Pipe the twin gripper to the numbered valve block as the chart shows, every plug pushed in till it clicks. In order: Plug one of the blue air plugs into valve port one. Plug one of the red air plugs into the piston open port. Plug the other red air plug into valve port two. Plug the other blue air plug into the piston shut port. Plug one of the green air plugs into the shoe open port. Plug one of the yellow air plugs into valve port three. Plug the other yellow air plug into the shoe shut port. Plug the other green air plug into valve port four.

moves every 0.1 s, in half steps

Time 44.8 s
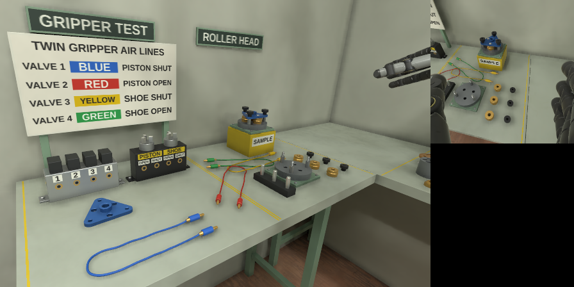C519 R635510446432542561568504573152t500408676i530590678m500590678r470590678e674367389

hold
Ri500503499r500503499
Ri500513494r500513494
Ri500520490r500520490
Ri500528482r500528482
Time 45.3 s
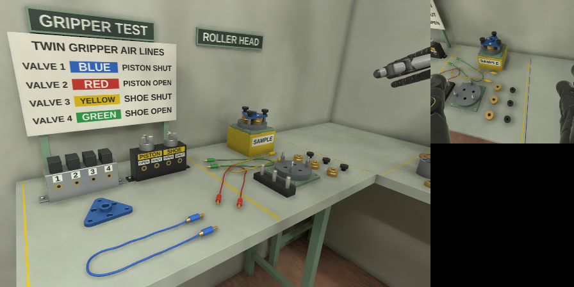C519 R635510446432542561568504573152t500408676i530605671m500590678r470605671e674367389

Ri500522485r500522485
Ri500515489r500515489
Ri500507494r500507494
hold
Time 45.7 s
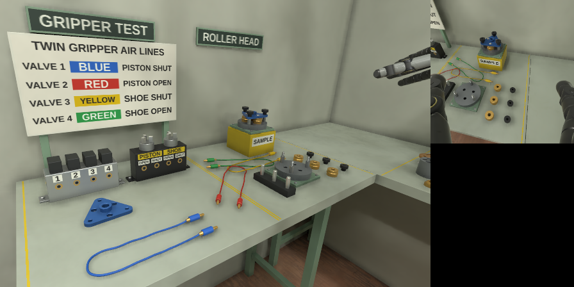C519 R635510446432542561568504573152t500407676i530623659m500590678r470623659e674367389

hold
R500498500t500504500m500497500
R500496500t500507500m500493500
Rt500510500m500490500
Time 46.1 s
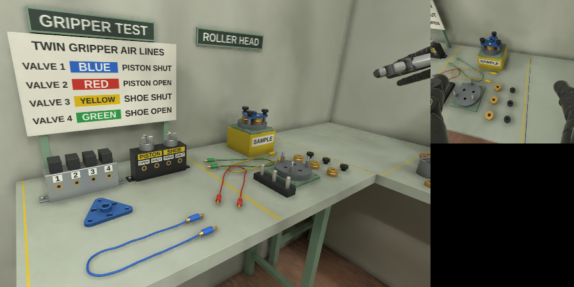C519 R635510446432542561568504573149t500413676i530620661m500585679r470620661e674367389

Rt500511500m500490500
Rt500510499m500490499
Rt500508499m500490499
Rt500506499m500489499
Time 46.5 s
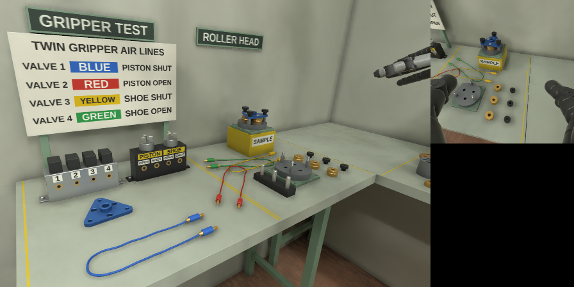C519 R635510446432542561568504573124t500424676i530620661m500571678r470620661e674367389

Rt500506500m500489500
Rt500507500m500489500
R500506500t500508500m500489500e500506500
R500518500t500508500m500489500e500518500
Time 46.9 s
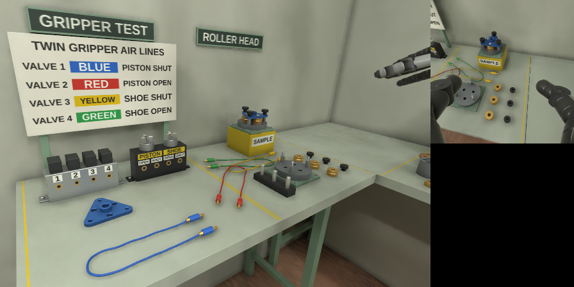C519 R635511446432542561568504573104t500431676i530620661m500558678r470620661e674367389

R498530499t500509500m500489500e500530500
R498540499t500509500m500488498e500540500
R500548500t500509500m500488493e502548501
R501554498t500509500m500488488e503554504
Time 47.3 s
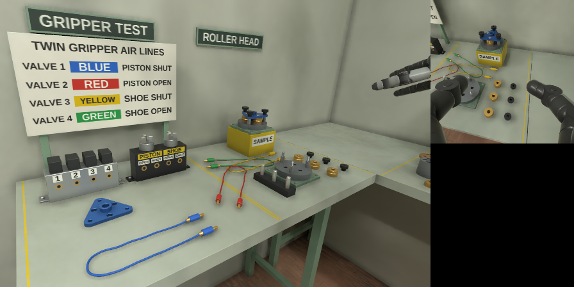C519 R635520446432542561568504573079t500440676i530620661m500543673r470620661e674375389

R501548498t500509500m500489485e501548503
R500542500t500509500m500490489e500542500
R499540502t500509496m500490494e500540500
R500540500t500510491m500490498e500540500
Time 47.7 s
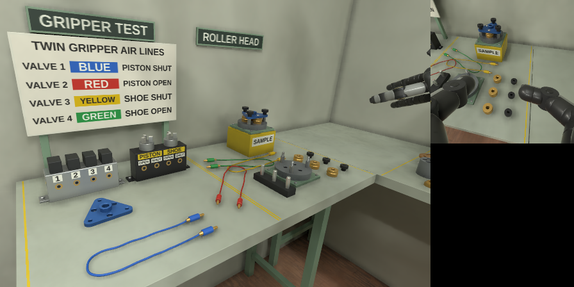C519 R635529446432542561568504573055t500451674i530620661m500530660r470620661e674385389

R500538500t500511486m500494499e498538499
R500540500t500511485m500495500e498540499
R498542499t500511489m500497500e500542500
R500542500t500509494m500497500e500542500
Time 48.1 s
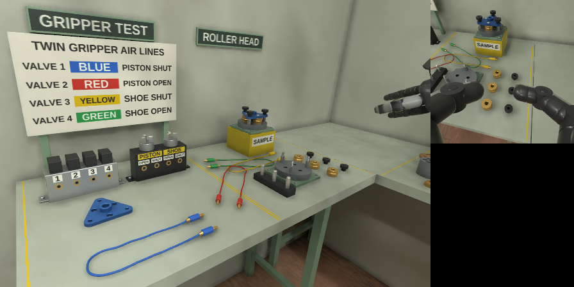C519 R634538446432542561568504573035t500466658i530620661m500524660r470620661e674393389

R500542500t500507499e500542500
R501542498t500506501e500542500
R499542497t500505501e500542500
R500542500t500502500m500499499e500542500
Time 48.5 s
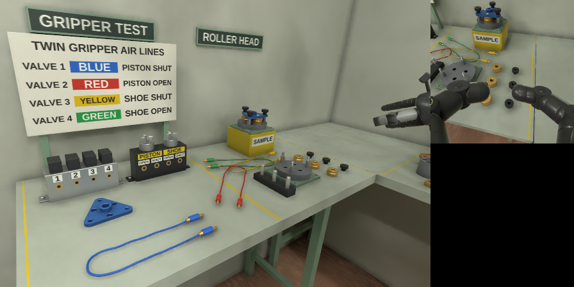C519 R635547446432542561568504573027t500472658i530620661m500523660r470620661e674402389

R500540500t500503499i500502498m500495498r500502498e500540500
R500538500t500504498i500498502m500492497r500498502e500538500
R500538500t500502500i500505496m500501501r500505496e500538500
R500538500i500505496r500505496e500538500
